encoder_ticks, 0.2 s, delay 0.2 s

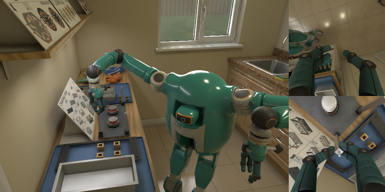R joints 64 113 -49 113 -69 86 111, 346 -457 189, 1 0 -100, -1 100 0, 9, tips 0 -14 144, 12 13 146, -12 12 146. L joints 82 99 -54 122 -71 94 73, 357 347 199, 0 1 -100, 89 47 0, 31, tips 0 25 145, 12 -24 147, -12 -24 147. Torso joints 471. Base. Camera 1014 375 775, -72 -54 -43, -59 81 -1
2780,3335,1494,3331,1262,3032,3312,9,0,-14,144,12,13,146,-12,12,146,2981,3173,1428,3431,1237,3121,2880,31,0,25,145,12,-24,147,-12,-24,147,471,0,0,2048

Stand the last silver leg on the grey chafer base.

2777,3336,1491,3333,1260,3027,3312,0,0,-6,141,12,6,143,-12,7,144,2981,3173,1428,3431,1237,3121,2880,31,0,24,145,12,-24,147,-12,-23,147,471,0,0,2048
